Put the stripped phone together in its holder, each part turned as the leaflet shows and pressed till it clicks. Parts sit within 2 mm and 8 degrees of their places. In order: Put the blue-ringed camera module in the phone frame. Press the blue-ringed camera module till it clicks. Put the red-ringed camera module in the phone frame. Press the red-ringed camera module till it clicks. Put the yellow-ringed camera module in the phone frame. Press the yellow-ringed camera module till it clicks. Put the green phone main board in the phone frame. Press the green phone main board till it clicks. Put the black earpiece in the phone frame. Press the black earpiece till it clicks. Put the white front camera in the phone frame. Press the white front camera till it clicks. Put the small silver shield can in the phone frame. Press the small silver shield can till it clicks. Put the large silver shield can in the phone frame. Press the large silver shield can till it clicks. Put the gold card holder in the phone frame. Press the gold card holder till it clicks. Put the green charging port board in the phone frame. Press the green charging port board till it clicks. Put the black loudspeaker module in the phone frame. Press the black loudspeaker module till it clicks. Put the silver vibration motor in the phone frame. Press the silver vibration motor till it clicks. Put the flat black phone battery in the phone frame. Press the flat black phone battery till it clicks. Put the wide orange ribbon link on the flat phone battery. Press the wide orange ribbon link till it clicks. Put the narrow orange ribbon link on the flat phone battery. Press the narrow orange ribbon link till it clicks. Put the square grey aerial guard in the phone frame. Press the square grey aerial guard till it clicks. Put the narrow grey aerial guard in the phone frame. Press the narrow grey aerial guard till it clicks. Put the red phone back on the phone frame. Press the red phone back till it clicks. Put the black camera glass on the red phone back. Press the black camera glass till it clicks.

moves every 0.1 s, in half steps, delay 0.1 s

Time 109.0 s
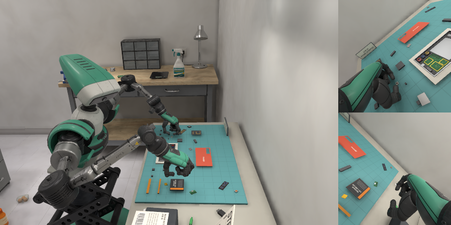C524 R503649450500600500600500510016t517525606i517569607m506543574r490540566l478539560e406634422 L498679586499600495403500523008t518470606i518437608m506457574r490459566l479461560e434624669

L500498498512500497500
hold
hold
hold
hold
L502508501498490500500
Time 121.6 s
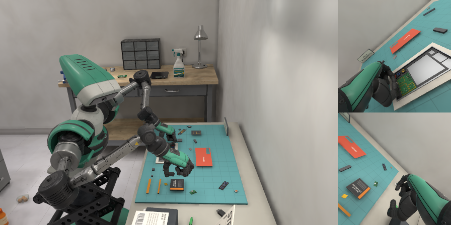C524 R503649450500600500600500510016t517525606i517569607m506543574r490540566l478539560e406635422 L495681561508600499401508508000t518460606i520450607m506456567r490458560l479460554e458613646

L500490502m500500497l500499498e496490499
L498486500m500499497r500499498l500499498
L498490499m500499498
hold
Lr500500499
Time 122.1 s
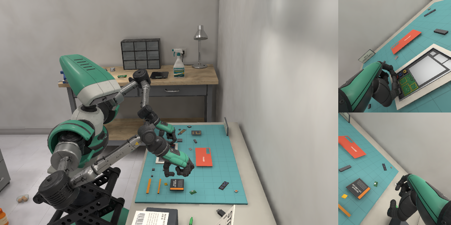C524 R503649450500600500600500510016t517525606i517569607m506543574r490540566l478539560e406635422 L495679561508600500401508508000t517460606i522451607m506455563r490457557l478458551e457611646

hold
hold
Lt500498500i497501500
L500502500t500499500i498500500m500500502r500500501l501501501
L500506500t500499499m500501503r500501503l501501502
L500510500m500501503r500501503l501501503
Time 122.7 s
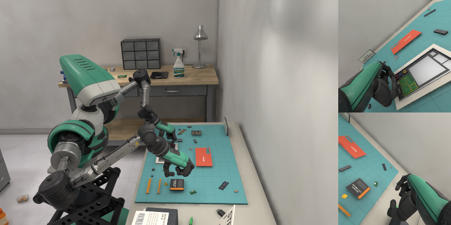C524 R503649450500600500600500510016t517525606i517569607m506543574r490540566l478539560e406635422 L495679561508600500401508508000t517460606i520449608m506455564r490457557l478459552e457612646

L500510500m500501503r500501503
L498508500m500500502
L498508500l500500501
L499512502t501497499i500502499m500500501
L499516502t501495498i500505498m500500499r500500499
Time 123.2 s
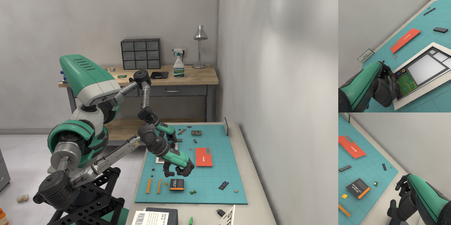C524 R503649450500600500600500510016t517525606i517569607m506543574r490540566l478539560e406635422 L495681561508600499401509508000t517460605i520449607m506456568r490459560l479460554e457613646

L499520502t501494498m500500497r500499498l500499498
L499522502500500502500i501506498r500499497
L497526503m500500497l500499498
L497532503m500499498r499499498l500500498
L497536503
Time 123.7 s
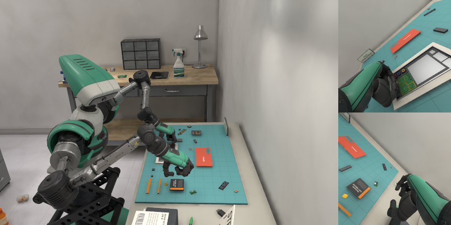C524 R503649450500600500600500510016t517525606i517569607m506543574r490540566l478539560e406635422 L495682561510600499401510508000t517460604i520449605m507456564r490458557l478458552e457613646

L497540505i500506499m500499499l500500499
L504502499500500500500r500500499
R506502501 L502502501500500502500
hold
hold
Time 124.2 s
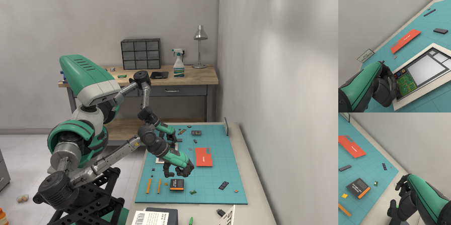C524 R503650450500600500600500510016t517525606i517569607m506543574r490540566l478539560e406635422 L495681561509600498401509508000t517460605i519450606m507455563r490457556l478458551e457614647

L500506502502500500500
R500500500 L500506502
L499504502
L499496502500500502500
L499484502
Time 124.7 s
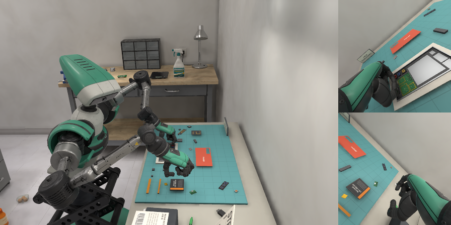C524 R503649450500600500600500510016t517525606i517569607m506543574r490540566l478539560e406635422 L495681561509600499401509508000t517460605i519450607m507455563r490457556l478458551e457613646

L500482500
L500490500
hold
hold
hold
L498502500
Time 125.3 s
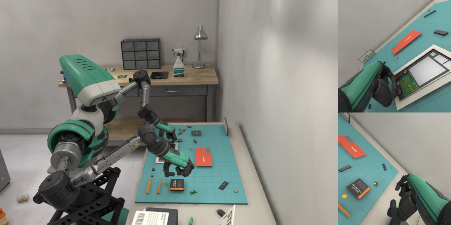C524 R503649450500600500600500510016t517525606i517569607m506543574r490540566l478539560e406635422 L495679561508600499401508508000t517460606i519450607m507455563r490457556l478458551e457613647

L498508500502500500500t501497499i500502499m500500499r500499499l500499499
L500510500t501498499i500501499m500500501r500500501l501500501
L500510500t501499499m500501503r500501503l501501502
L500510500500500502500m500501504l501502503
L498510500m500501504r500501503
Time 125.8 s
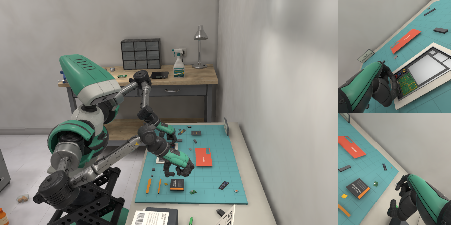C524 R503649450500600500600500510016t517525606i517569607m506543574r490540566l478539560e406635422 L495681561508600500401508508000t517461606i519449607m507456565r490458558l478459553e458614646

L498512500t500498499l501500502
L498514500t501495498i501504498m500500501e503498493
L498518500t501494498i501505498m500499498r500499498l500499499
L496522501i501506498m500500497
L496526501m500500497r500499497l500500498
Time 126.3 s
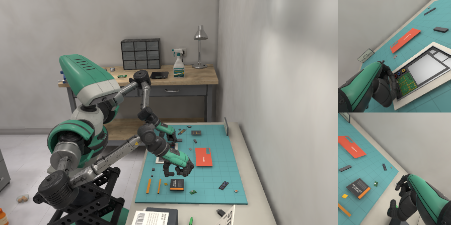C524 R503649450500600500600500510016t517525606i517569607m506543574r490540566l478539560e406635422 L495682561509600499401509508000t517460604i520449605m507456565r490458558l478459553e458613646

L497530503t501494499i501506499m500499498l500499498
L497534503
L497540503
L497544503
L504502499500500502500
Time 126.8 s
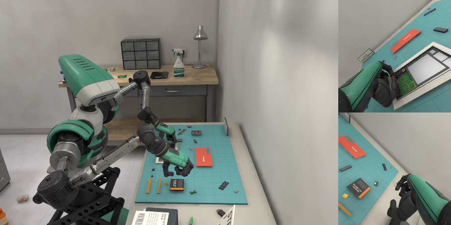C524 R502649450500600500600500510016t517525606i517569607m506543574r490540566l478539560e406635422 L495682561509600499401509508000t518459604i521449605m507455563r490457557l478458551e458614646

L502502500
Lm500500499r500500499
R498498500 L498506500502500500500
hold
hold
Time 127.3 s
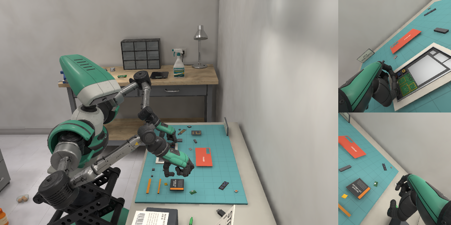C524 R503649450500600500600500510016t517525606i517569607m506543574r490540566l478539560e406635422 L495681561509600499401509508000t517460605i521450607m507455563r490457556l478458551e458614646

L496494501502500501500
L496482501
L500482500
L500492500t501494497
hold
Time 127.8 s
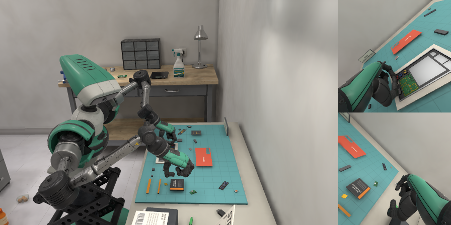C524 R503650450500600500600500510016t517525606i517569607m506543574r490540566l478539560e406635422 L495679561508600500401508508000t517460606i521450607m507455562r490457556l478458551e457613646

hold
L500492500501504504500
R500500500 L500484498500506508500t501498498i499501498m500501503r500501502l501501501
L500488498498506511500t501504500i498494500m500502507r500501504l501501503
L500496498500506510500t501509501i498488501m500501506r500502508l501502507
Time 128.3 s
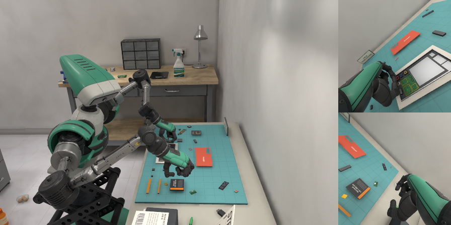C524 R503649450500600500600500510016t517525606i517569607m506543574r490540566l478539560e406635422 L495677561503600499401503511000t517461606i520448607m507456566r490458558l479459552e456612647

L500502498499504506500t500509501i498489501m500501508e498496500
L500506498501502504500m500500506r500501505l500501504
L498504500500502502500
L498502500l500500501
Lr500500501l500500501
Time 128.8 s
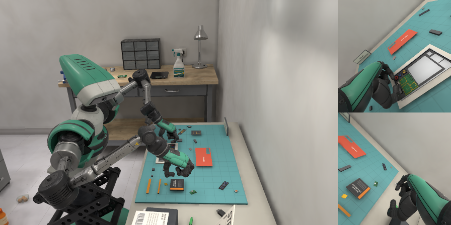C524 R503650450500600500600500510016t517525606i517569607m506543574r490540566l478539560e406635422 L494677560499600500401499514007t517469607i518437608m507457574r490460565l479461559e456612647

hold
hold
L500502498504500499500t500495500i500505500
L499506496505498497500
L501506494507498496500i500505500
L501504494507498496500t500498500i501505500
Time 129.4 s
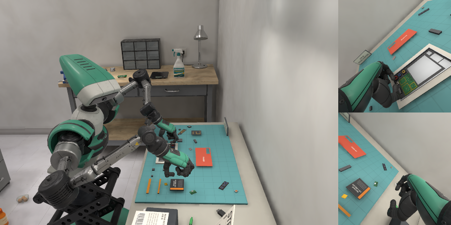C524 R503650450500600500600500510016t517525606i517569607m506543574r490540566l478539560e406635422 L494678560501600502401500513001t517465607i518441608m507457574r490460566l478461559e458611645

L499504494505498497500i501505500
L499506496505498497500t500498500i501505500
L499506496507498496500t500497500i500504500
L499504496507498496500t500497500
L499502496t500496500
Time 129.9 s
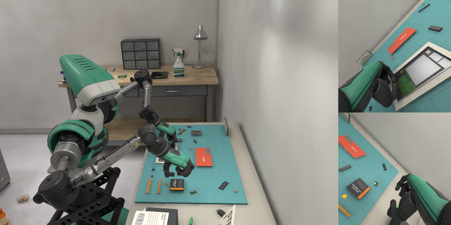C524 R503650450500600500600500510016t517525606i517569607m506543574r490540566l478539560e406635422 L494680559504600509401503511000t517462607i519448608m507457574r490460566l478461559e460610640

Lt500495499i500501499
Lt501498498i501503498
Lt501498498m500500497r500500498l501500498
Lr500500497
L500500500t500498499m500500497r500500497l500500497
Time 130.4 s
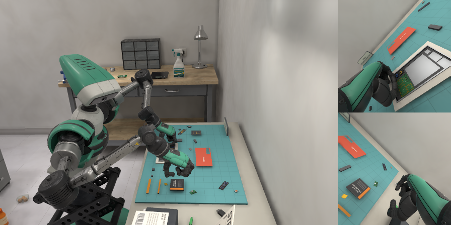C524 R503650450500600500600500510016t517525606i517569607m506543574r490540566l478539560e406635422 L494680558504599510401503511000t518460606i520449608m507457572r490460564l479461558e461610639

Lm500500497r500500497
Lr500499498l500499498
Lm500500498r500499498
L498504500496500493500
L498508500492502483500
L499508502
